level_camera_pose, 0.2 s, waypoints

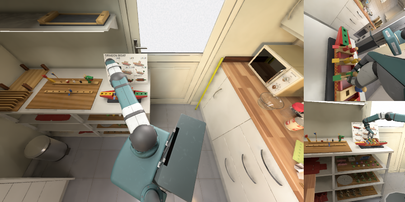R -288 747 653, -19 97 -11, 69 5 -72, 5, tips 16 32 124, 16 59 125, 7 45 62. Base. Head -65 55. Camera 1671, 0 82 57, 100 0 0
R428687413481597489569505428005t500500500i500500500m500500500 B500500500 E500500

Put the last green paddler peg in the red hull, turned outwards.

R428689413481598489569505428000t500506499i501494498 B500500499
